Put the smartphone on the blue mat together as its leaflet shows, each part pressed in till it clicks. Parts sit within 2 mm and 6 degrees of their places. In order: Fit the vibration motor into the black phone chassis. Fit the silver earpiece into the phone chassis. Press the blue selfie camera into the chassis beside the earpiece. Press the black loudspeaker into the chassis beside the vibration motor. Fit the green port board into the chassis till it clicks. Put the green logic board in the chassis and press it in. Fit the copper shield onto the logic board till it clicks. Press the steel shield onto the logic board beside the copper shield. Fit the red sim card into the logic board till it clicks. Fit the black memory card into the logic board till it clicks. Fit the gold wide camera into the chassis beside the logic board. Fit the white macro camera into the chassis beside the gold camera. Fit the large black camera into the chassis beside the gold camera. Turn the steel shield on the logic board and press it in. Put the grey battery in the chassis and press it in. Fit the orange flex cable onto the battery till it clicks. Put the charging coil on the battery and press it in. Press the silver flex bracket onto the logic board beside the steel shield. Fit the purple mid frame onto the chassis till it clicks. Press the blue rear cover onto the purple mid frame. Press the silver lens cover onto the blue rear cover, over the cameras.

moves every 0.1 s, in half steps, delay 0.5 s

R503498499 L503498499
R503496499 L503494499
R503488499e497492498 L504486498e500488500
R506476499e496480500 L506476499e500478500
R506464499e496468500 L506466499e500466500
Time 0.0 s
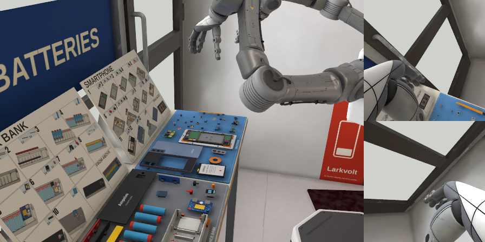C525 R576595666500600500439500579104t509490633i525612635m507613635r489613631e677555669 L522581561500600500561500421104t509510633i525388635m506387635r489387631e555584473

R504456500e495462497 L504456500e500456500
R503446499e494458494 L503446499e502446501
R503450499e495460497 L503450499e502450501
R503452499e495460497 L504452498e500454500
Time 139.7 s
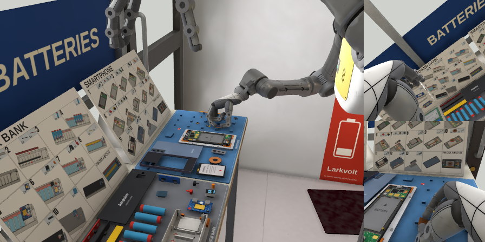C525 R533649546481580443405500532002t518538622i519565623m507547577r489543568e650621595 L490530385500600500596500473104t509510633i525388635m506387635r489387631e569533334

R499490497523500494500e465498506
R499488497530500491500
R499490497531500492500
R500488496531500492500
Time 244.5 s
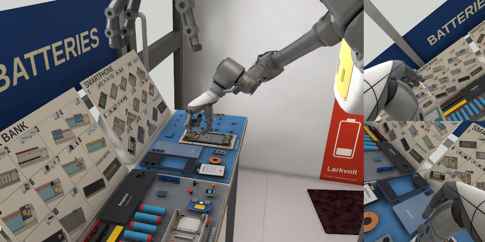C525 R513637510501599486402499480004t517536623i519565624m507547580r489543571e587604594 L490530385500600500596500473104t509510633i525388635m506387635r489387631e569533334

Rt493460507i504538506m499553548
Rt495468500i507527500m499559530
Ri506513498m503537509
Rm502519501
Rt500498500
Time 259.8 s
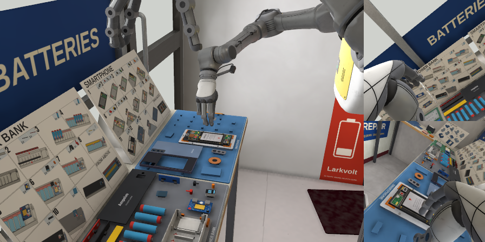C525 R525637541509599496468499405036t514525634i526577635m507577635r489544572e592564619 L490530385500600500596500473104t509510633i525388635m506387635r489387631e569533334

Rt497486502i497517503m499482486
Rt496474501i496525501m499474468
Rt495470498i494528497m500476453
Rt497478497i494519496
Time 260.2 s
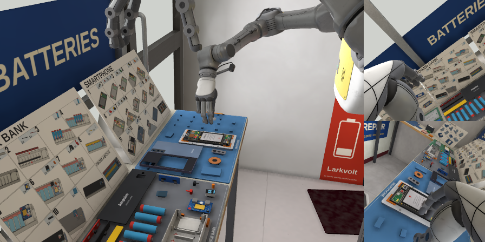C525 R524637542510599496468499405036t514525634i526577635m507577635r489544572e593564620 L490530385500600500596500473104t509510633i525388635m506387635r489387631e569533334

Ri495510497
Rm500499494
Rm500501495
hold
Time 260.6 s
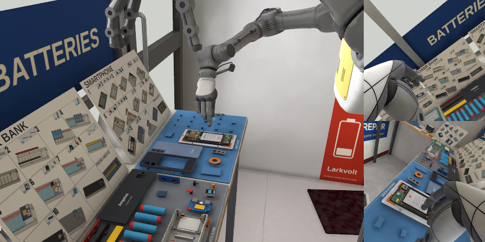C525 R525637542510599496468499405053t511506636i522597638m505554612r489544572e593564620 L490530385500600500596500473104t509510633i525388635m506387635r489387631e569533334

hold
R502500504t501503501i500494502
R502500508t501506501i500490502
R501500513t502509501i500488501
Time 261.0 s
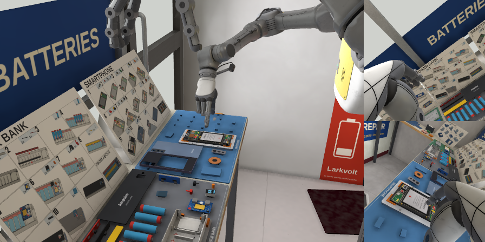C525 R525637542510599496468499405073t509490633i516612634m506546582r489544572e593564620 L490530385500600500596500473104t509510633i525388635m506387635r489387631e569533334

R503500514t502511500i500488500
R504502517t502509499i500491497
R503502521498502499500t502509498i500491494
R502502523t502509495i500491491e507496504
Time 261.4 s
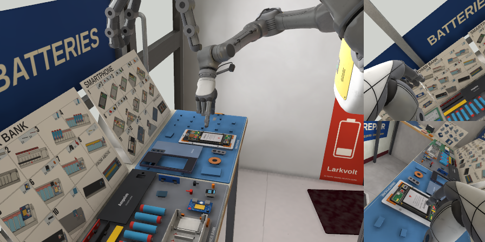C525 R524637542510599496468499405071t509491633i516609635m506547580r489544572e593564620 L490530385500600500596500473104t509510633i525388635m506387635r489387631e569533334

R503502525t502509492i500490490e501490503
R503502528498500499500t502510490i500490493e505496503
R501502532t502510493i500490497
R502504534499502497500t502510496i501490500
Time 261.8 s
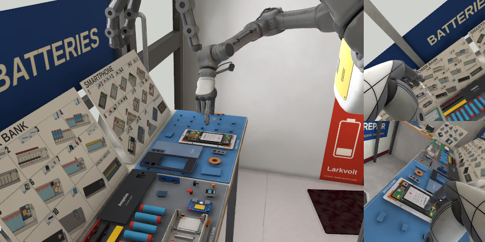C525 R524637545510599495467499405050t511504634i517593634m506547580r489544572e594563620 L490530385500600500596500473104t509510633i525388635m506387635r489387631e569533334

R503504535t501508499i501489501
R502504537498502499500i501489500
R501504539t501504500i501495500
R502504542499502497500t501505500i501495500
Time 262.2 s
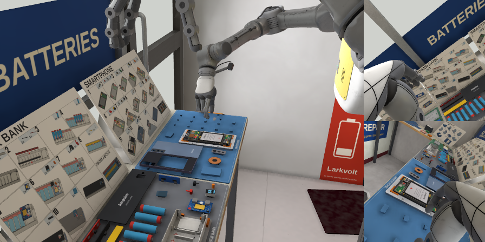C525 R525638551511599494467498406031t514517624i517580623m506547580r489544572e596562622 L490530385500600500596500473104t509510633i525388635m506387635r489387631e569533334

R502504542t501506500
R503504540
R502504537498502499500t501505500
R501504536t501505500
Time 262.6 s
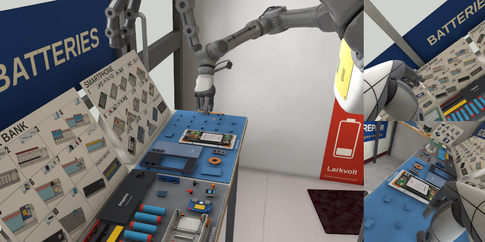C525 R525639558512599493465497406016t516525622i518568624m507547580r489544572e598562623 L490530385500600500596500473104t509510633i525388635m506387635r489387631e569533334

R502504534t500502500i500498499
R502504530499500497500t500504499i500495498m500500498r500500498
R503502528t500502500i499500500m500500501r500499500e496494500
R503502525498502499500m500500501e496496500
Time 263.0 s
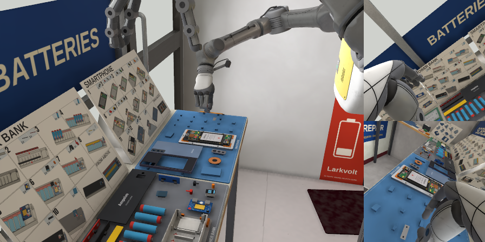C525 R525640567513599492465498407009t517531622i519565624m507547580r489544572e601562624 L490530385500600500596500473104t509510633i525388635m506387635r489387631e569533334

R502502523r500500501
R503502518i500501500
R501502517
R501502513
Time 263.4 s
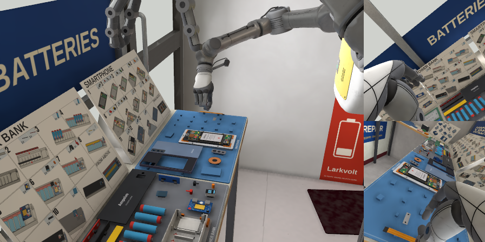C525 R525641573515599491464497407003t517536622i519562623m507547579r489544571e602563624 L490530385500600500596500473104t509510633i525388635m506387635r489387631e569533334

R502502508
R501500506
hold
hold
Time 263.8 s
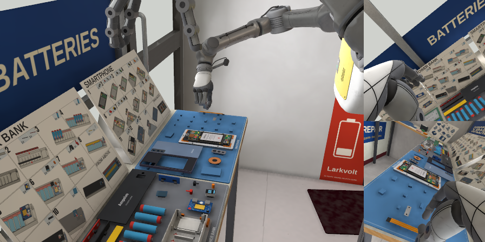C525 R525642578514598490463496407003t517537622i518565624m507547580r489543572e603562625 L490530385500600500596500473104t509510633i525388635m506387635r489387631e569533334

hold
hold
hold
R503498499
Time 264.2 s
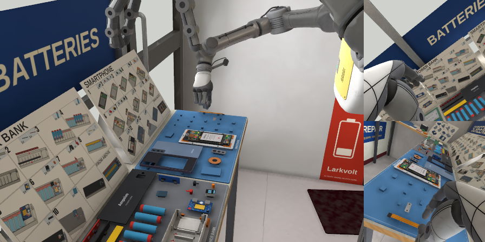C525 R524643580515598491463497407003t517537622i519565624m507547580r489543572e603563625 L490530385500600500596500473104t509510633i525388635m506387635r489387631e569533334

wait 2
R511502498
R519508493
R523514491
R522516492499500497500
R514514497
R506510499500500500500
R502508501
R502508501
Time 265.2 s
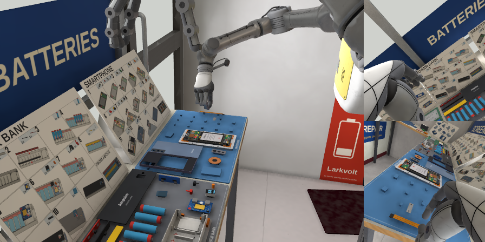C525 R526643579514598491463497407003t517537622i519565624m507547580r489543572e604563625 L490530385500600500596500473104t509510633i525388635m506387635r489387631e569533334

hold
hold
Rt500502500i500498500
Rt501505500i501495500
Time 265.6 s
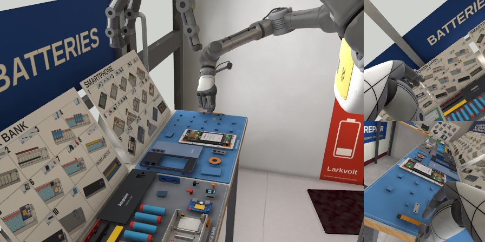C525 R529646578516598490463497407003t517537622i519565624m507547580r489543572e605564625 L490530385500600500596500473104t509510633i525388635m506387635r489387631e569533334

Ri501495500
Rt501505500i501494500
Rt501505500i500494499
Rt500501500i500499499
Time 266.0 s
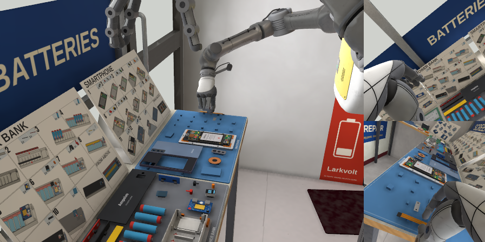C525 R529648578515598490463497407003t517537622i519565624m507547580r489543572e605565625 L490530385500600500596500473104t509510633i525388635m506387635r489387631e569533334

Rt500503499i500497498m500500498r500500498
Rm500500497r500500497
Rt500503499i500496499m500500496r500500497
Rm500500497r500500497
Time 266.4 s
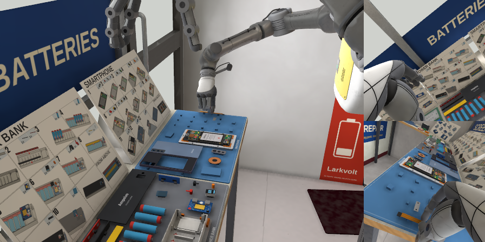C525 R529648578515598491463497407000t518542622i520559624m507547580r489543572e605565625 L490530385500600500596500473104t509510633i525388635m506387635r489387631e569533334

Rm500500497r500501497
R503498499
R503496499
R502492501
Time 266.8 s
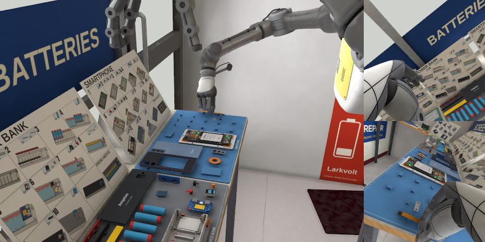C525 R529648578515598491463497407000t518543622i519558624m507547578r489544569e605565625 L490530385500600500596500473104t509510633i525388635m506387635r489387631e569533334

R502490501
R503488499
R503486499
R502484501
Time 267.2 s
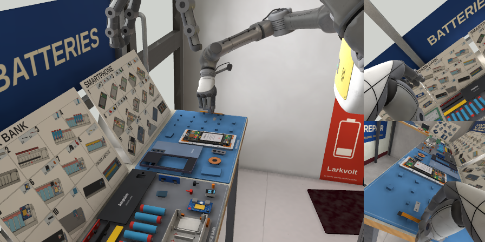C525 R529647578515598491463497407000t518543623i519558624m507547575r489544566e605565625 L490530385500600500596500473104t509510633i525388635m506387635r489387631e569533334

R502484501
R500488500
hold
R503498499
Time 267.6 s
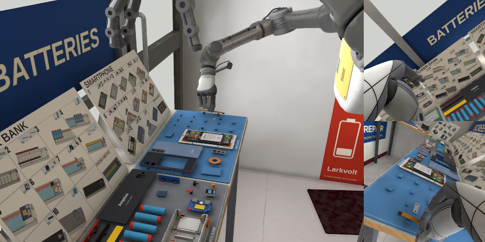C525 R529646578515598491463497407000t518543623i519558624m507547575r489545566e606564625 L490530385500600500596500473104t509510633i525388635m506387635r489387631e569533334

hold
R503498499
R502498489
R500498474
